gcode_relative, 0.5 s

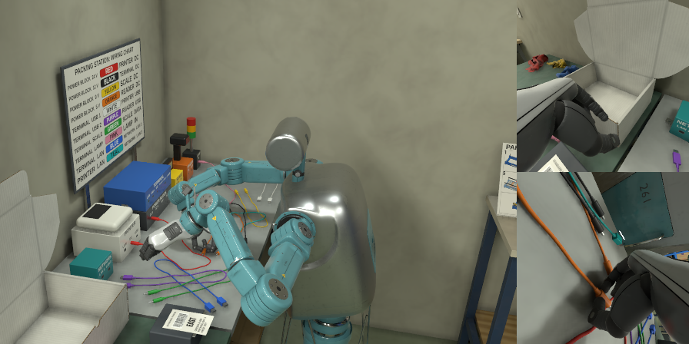R 440 39 -1, 1 38 -93, -100 3 0, 2, tips 18 33 107, 19 57 108, 6 44 75. L 478 400 213, 50 -28 -82, -50 -86 0, 14, tips 15 -26 124, 15 -68 126, 7 -43 74. Base. Camera -7 1522 974, 17 -90 -40, -98 -20 4

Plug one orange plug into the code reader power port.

T1 G91 G1 X0.8 Y-0.1 Z3.8 A0.0 B0.0 C0.0 S0.1
T1 M100 (thumb) 0.9 4.3 -3.1
T1 M100 (index) 2.0 -3.9 -3.3
T1 M100 (middle) 0.1 0.1 -5.0
T2 G91 G1 X0.0 Y0.0 Z0.0 A0.0 B0.0 C0.0 S14.7
